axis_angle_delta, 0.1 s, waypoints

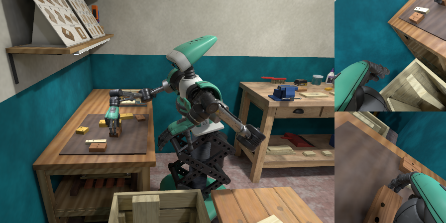R 530 -8 43, -1 1 -100, 29 96 0, 84, tips 15 -3 124, 24 96 126, 6 97 126, -10 40 66, -22 39 59. L 294 494 200, 1 0 -100, -95 31 -2, 96, tips 15 12 123, 21 -106 124, 4 -106 125, -13 -107 122, -28 -104 102. Base. Camera 506 1199 649, -22 -90 -38, -97 23 3

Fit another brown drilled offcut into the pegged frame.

right position: 0.0 0.0 -0.1; rotation: -0.17 -0.35 -0.92 0.7; gripper: 7.9; thumb: 0.0 0.0 0.0; index: 0.0 -0.1 0.0; middle: 0.0 -0.7 0.0; ring: 0.0 0.0 0.0; little: 0.0 0.0 0.0
left position: 0.0 -0.1 0.1; rotation: 0.43 0.41 0.80 0.7
base: 0.0 0.0 0.0
